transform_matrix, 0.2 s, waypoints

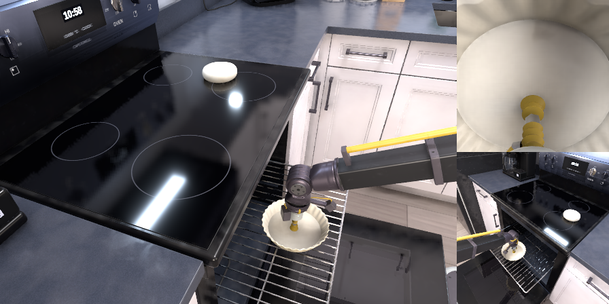R 774 75 580, 0 0 -100, -48 87 0, 0. Camera 690 705 1360, 32 -72 -62, -92 -38 -4
matrix: -0.875 -0.484 -0.003 0.774 -0.484 0.875 0.003 0.075 0.001 0.004 -1.000 0.580; gripper: 0.000

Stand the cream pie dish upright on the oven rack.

matrix: -0.871 -0.491 -0.002 0.774 -0.491 0.871 0.004 0.075 0.000 0.004 -1.000 0.574
